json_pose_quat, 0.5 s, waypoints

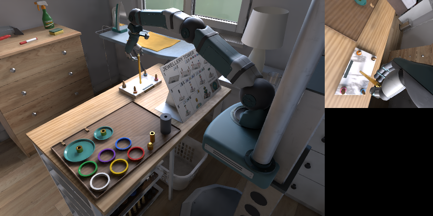R 767 -43 1028, 5 -57 -82, 44 75 -50, 25, tips 15 27 124, 24 67 126, 7 67 125. Base. Camera -139 668 1534, 56 -56 -61, -71 -71 0
{"arm": {"position": [0.767, -0.043, 1.028], "rotation": [0.091, 0.207, 0.931, -0.288], "gripper": 0.025, "thumb": [0.015, 0.027, 0.124], "index": [0.024, 0.067, 0.126], "middle": [0.007, 0.067, 0.125]}, "base": [0.000, 0.000, 0.000]}

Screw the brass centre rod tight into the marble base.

{"arm": {"position": [0.768, -0.046, 1.028], "rotation": [0.160, -0.352, 0.869, -0.308], "index": [0.024, 0.068, 0.126], "middle": [0.006, 0.067, 0.126]}}
